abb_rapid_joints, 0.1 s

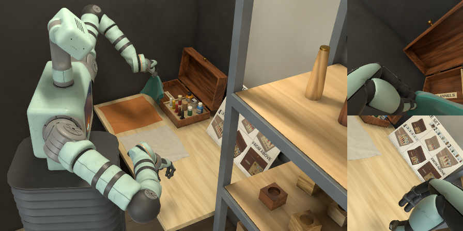R joints 63 52 -85 134 46 -79 97, 345 -69 141, 0 1 -100, 84 55 0, 26, tips 13 20 104, 18 59 105, 3 59 105. L joints 18 113 -48 132 56 -91 157, 328 548 236, 14 30 -95, -40 -86 -33, 0, tips 11 -30 105, 18 -40 105, 4 -41 105. Torso joints 297. Base. Camera 313 -1149 1218, 5 81 -59, 100 -6 0
T_ROB_R: MoveAbsJ [62.6,52.5,-85.0,134.1,46.3,-78.6,96.8], vmax, fine, tool0;
T_ROB_R: g_MoveTo 26.2;
T_ROB_R: Set_thumb [12.9,20.1,104.4];
T_ROB_R: Set_index [18.0,58.7,105.1];
T_ROB_R: Set_middle [3.2,59.1,104.9];
T_ROB_L: MoveAbsJ [18.1,113.2,-48.3,132.3,56.1,-91.4,156.5], vmax, fine, tool0;
T_ROB_L: g_MoveTo 0.0;
T_ROB_L: Set_thumb [11.5,-29.7,105.2];
T_ROB_L: Set_index [17.8,-40.3,104.9];
T_ROB_L: Set_middle [3.7,-40.6,104.9];
Set_torso [297.3];
Set_base [0.0,0.0,0.0];

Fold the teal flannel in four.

T_ROB_R: MoveAbsJ [62.7,53.0,-84.9,134.0,46.4,-78.0,96.3], vmax, fine, tool0;
T_ROB_R: g_MoveTo 26.0;
T_ROB_R: Set_thumb [12.8,20.3,104.3];
T_ROB_R: Set_index [18.1,58.7,105.1];
T_ROB_R: Set_middle [3.2,58.9,104.8];
T_ROB_L: MoveAbsJ [20.1,109.0,-45.9,134.1,57.1,-94.4,152.7], vmax, fine, tool0;
T_ROB_L: Set_thumb [16.2,-60.3,91.2];
T_ROB_L: Set_index [15.4,-23.8,96.5];
T_ROB_L: Set_middle [3.9,-32.2,99.7];
